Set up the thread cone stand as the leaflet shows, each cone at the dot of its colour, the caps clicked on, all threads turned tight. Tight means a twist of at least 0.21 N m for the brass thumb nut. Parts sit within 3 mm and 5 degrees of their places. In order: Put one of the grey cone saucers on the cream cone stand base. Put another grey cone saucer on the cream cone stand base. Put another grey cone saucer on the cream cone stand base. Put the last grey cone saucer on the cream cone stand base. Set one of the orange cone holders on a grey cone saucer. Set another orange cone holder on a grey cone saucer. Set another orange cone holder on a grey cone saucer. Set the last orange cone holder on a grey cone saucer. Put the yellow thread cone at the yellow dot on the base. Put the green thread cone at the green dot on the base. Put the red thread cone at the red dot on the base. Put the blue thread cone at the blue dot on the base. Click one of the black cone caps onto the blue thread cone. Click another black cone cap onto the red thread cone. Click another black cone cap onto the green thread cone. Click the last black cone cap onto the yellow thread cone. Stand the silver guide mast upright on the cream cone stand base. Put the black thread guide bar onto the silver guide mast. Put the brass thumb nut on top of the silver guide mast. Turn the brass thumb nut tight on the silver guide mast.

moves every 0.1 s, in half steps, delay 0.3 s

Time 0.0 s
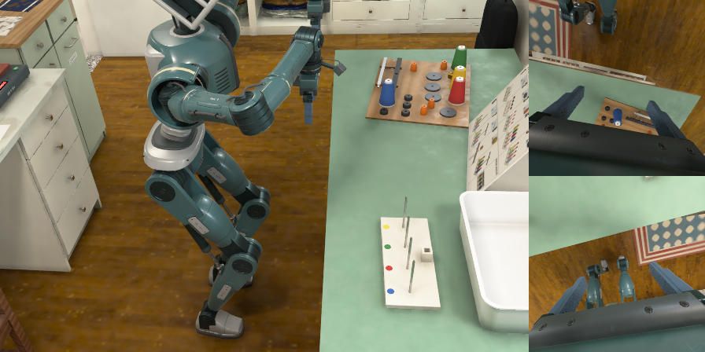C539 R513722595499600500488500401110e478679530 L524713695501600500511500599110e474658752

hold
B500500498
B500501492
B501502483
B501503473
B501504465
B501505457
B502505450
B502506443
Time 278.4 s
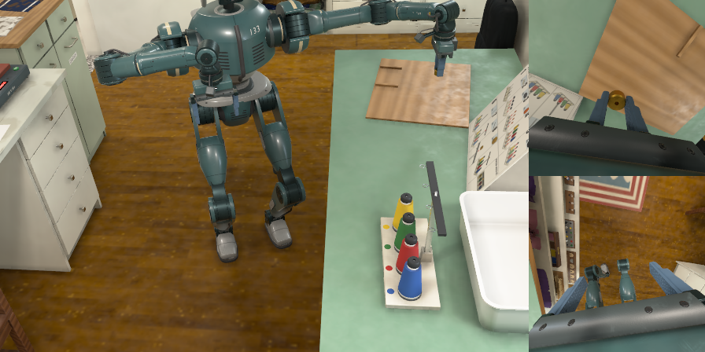C539 R443741621499600501404500472110e370698628 L625750689500600500499500600029e583718746

L455444413498504499500e497454433
L455448413e492454429
L456446411500504500500
L456446411500504500500
L455448413500504500500
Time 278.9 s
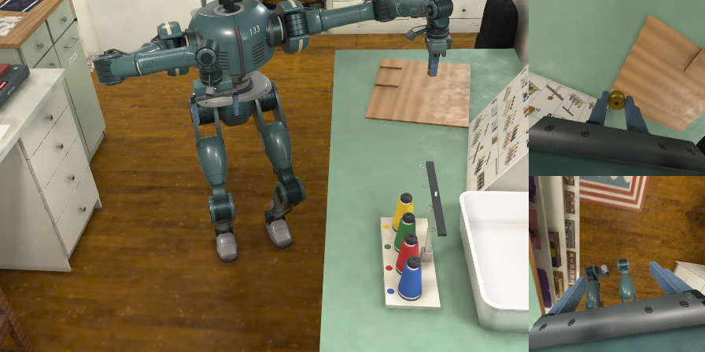C539 R443741621499600501404500472110e369698628 L613736665500600500503500600029e584707729

L458450417498504499500
L465460432
L475474452
L487488476500502500500
hold
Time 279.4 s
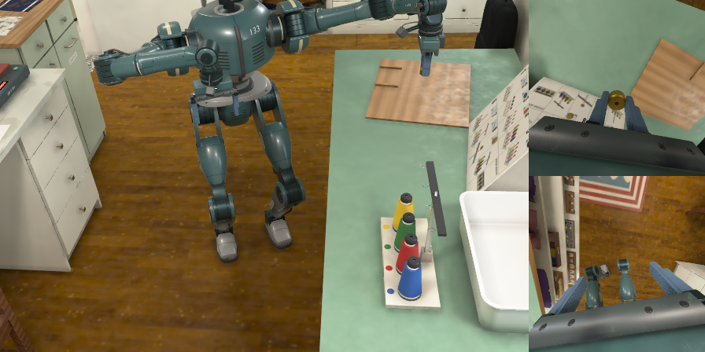C539 R443741621499600501404500472110e369698628 L602723643500600500506500600029e578696708

L501500498
hold
hold
hold
hold
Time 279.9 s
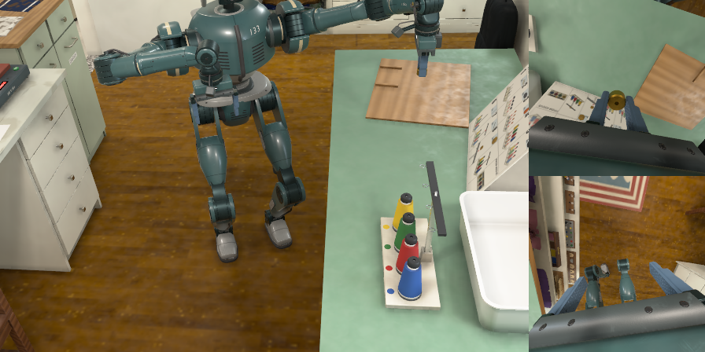C539 R443741621499600501404500472110e369698628 L599719636500600500508500600029e575693701

B502499500
B508497500
B515494500
B524490500
B531486500
B539483500
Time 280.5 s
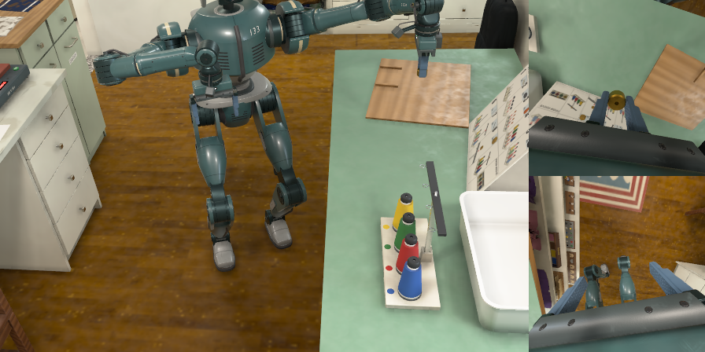C539 R443741619500600501404500472110e369698626 L598719634500600500508500600029e575693700

B545481499
B551479499
L500500500 B555477500
B560475500
B563473500
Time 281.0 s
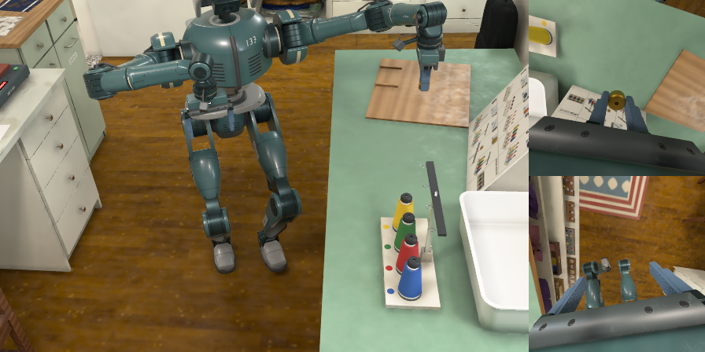C539 R440741598499600501404500472110e367698608 L596719613500600500508500600029e573693681

B566472499
B567472499
B567472500
B566472500
B565473500
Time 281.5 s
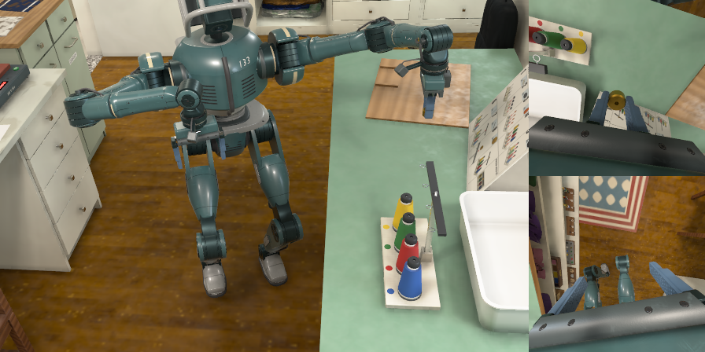C539 R436741563500600501404500472110e363698574 L592719578500600500508500600029e569693647

B561474499
B557476500
B553478500
B547481500
B541483499
